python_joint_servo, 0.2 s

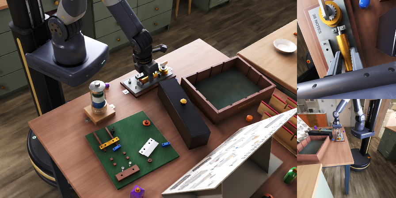R joints 0 31 106 23 42 94, 442 55 882, 6 25 -97, 94 -35 -3, 23. Torso joints 482. Base. Camera 884 -810 1745, -31 62 -72, 87 50 5
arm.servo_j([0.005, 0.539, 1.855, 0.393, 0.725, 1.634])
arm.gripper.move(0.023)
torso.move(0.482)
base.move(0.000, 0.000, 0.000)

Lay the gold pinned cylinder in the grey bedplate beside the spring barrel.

arm.servo_j([0.006, 0.542, 1.851, 0.391, 0.726, 1.635])
arm.gripper.move(0.038)
